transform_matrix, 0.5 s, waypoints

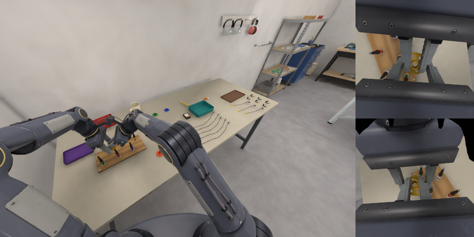R 462 306 197, -13 76 -64, 98 17 0, 17. L 462 311 181, 4 -26 -96, -98 -18 0, 48. Base. Camera 57 -5 704, 75 -7 -66, -9 -100 0
right matrix: -0.111 0.985 -0.134 0.462 0.632 0.174 0.755 0.306 0.767 -0.001 -0.641 0.197; gripper: 0.017
left matrix: 0.172 -0.984 0.044 0.462 -0.949 -0.178 -0.259 0.311 0.263 0.003 -0.965 0.181; gripper: 0.048
base: 0.000 0.000 0.000

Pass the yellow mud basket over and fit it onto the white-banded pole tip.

right matrix: -0.108 0.985 -0.136 0.464 0.634 0.173 0.754 0.297 0.766 -0.005 -0.643 0.206; gripper: 0.032
left matrix: 0.173 -0.984 0.044 0.462 -0.950 -0.178 -0.257 0.311 0.261 0.003 -0.965 0.182; gripper: 0.038
base: 0.000 0.000 -0.001
